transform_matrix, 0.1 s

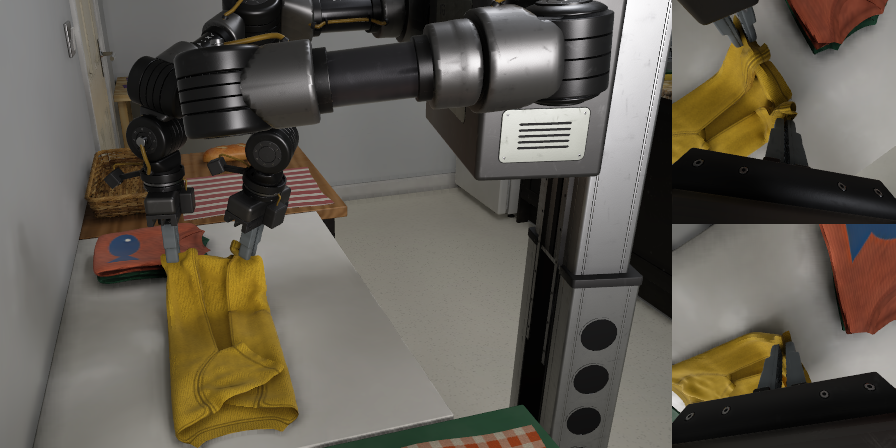R 591 -13 105, 0 0 -100, 2 -100 0, 7. L 464 -14 105, 26 -18 -95, -58 -81 0, 3. Base. Camera 366 969 574, -5 -92 -40, -100 6 -2
right matrix: 1.000 0.023 0.003 0.591 0.023 -1.000 0.003 -0.013 0.003 -0.003 -1.000 0.105; gripper: 0.007
left matrix: 0.771 -0.580 0.263 0.464 -0.550 -0.815 -0.184 -0.014 0.321 -0.003 -0.947 0.105; gripper: 0.003
base: 0.000 0.000 0.000

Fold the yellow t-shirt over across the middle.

right matrix: 1.000 0.003 0.002 0.588 0.003 -1.000 0.002 -0.005 0.002 -0.002 -1.000 0.113; gripper: 0.006
left matrix: 0.756 -0.601 0.258 0.461 -0.570 -0.799 -0.191 -0.002 0.321 -0.003 -0.947 0.113; gripper: 0.000
